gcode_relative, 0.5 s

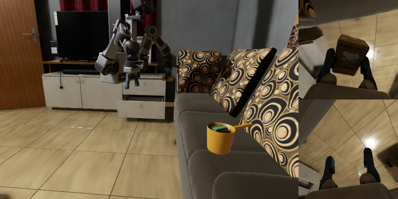R 358 -366 655, 0 0 -100, 0 -100 0, 72. L 204 408 586, 0 0 -100, 0 -100 0, 64. Base. Camera 873 -1088 826, -48 84 -27, 86 50 1

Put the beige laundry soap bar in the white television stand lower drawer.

T2 G91 G1 X0.0 Y0.0 Z0.0 A0.0 B0.0 C0.0 S38.0
M100 (base) -11.0 33.7 4.0
